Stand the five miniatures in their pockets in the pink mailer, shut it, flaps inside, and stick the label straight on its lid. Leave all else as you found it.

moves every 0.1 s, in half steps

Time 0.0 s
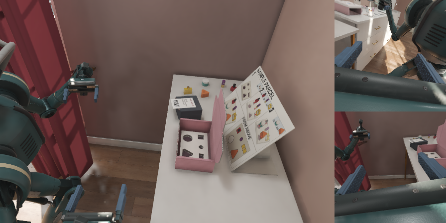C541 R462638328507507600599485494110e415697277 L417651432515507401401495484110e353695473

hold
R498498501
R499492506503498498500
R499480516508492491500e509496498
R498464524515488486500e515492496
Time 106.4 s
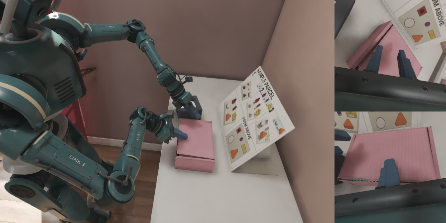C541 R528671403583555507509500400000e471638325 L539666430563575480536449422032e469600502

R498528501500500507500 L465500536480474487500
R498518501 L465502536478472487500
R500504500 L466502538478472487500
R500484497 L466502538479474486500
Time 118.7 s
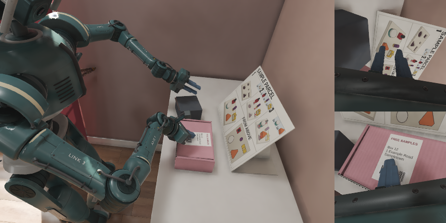C541 R536674408570564532542500409000e475630320 L546660471588546492546411496022e444608520

R497478500
R480480503
R459494506
R462514503
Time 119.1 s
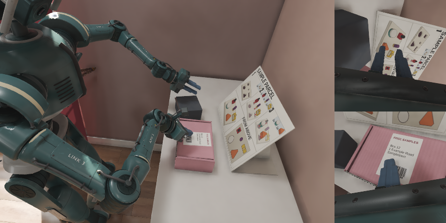C541 R532671409569564532542500409000e475629319 L546661471588546492546411496022e444608520

R480524503
R493520500
hold
hold
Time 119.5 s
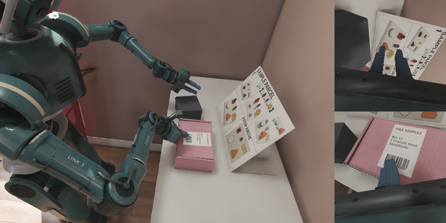C541 R529674409570564532542500409000e474631319 L546660471588546492546411496022e444608520

hold
R501482494500500500540
R499460486500500500540
R502448463502504499540
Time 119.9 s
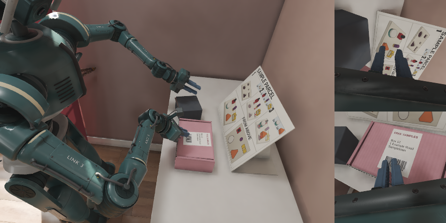C541 R529669407570564532542500409011e474630317 L546661471588546492546411496022e444608520

R503456438500510497540
R505470414500514497540
R507484400502518496535
R508490394502520496500
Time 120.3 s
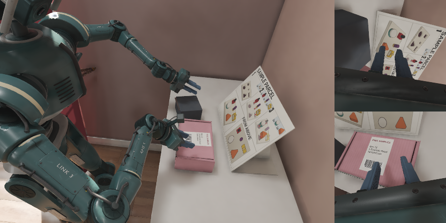C541 R530663388574562525532500405047e471626304 L546661471588546492546411496022e444608520

R510492393501520494500
R509492391501520494500
R507494392501520494500
R508492397502518496500
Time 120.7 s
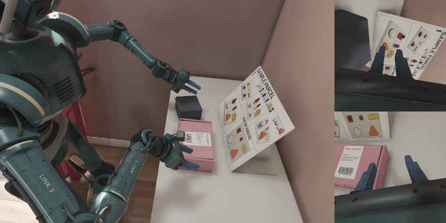C541 R531661365580559514518500402059e462623290 L546660471588546492546411496022e444608520

R506494405500518497500
R505494426500514497500
R504496449500510497500
R502498473
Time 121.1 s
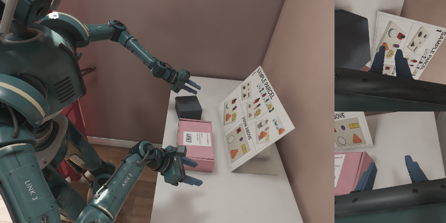C541 R532660352582557508510500400059e454619281 L546660471588546492546411496022e444608520

hold
hold
hold
hold
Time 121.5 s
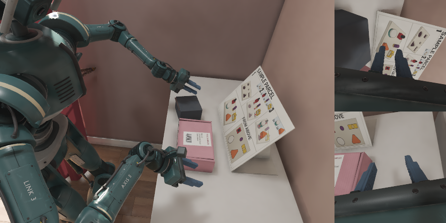C541 R532660351582557508509500400059e454619281 L546661471588546492546411496022e444608520

hold
hold
hold
hold
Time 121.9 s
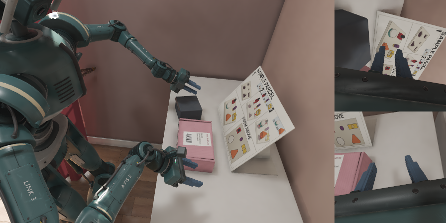C541 R532660351582557507509500400059e454619281 L546660471588546492546411496022e444608520

done
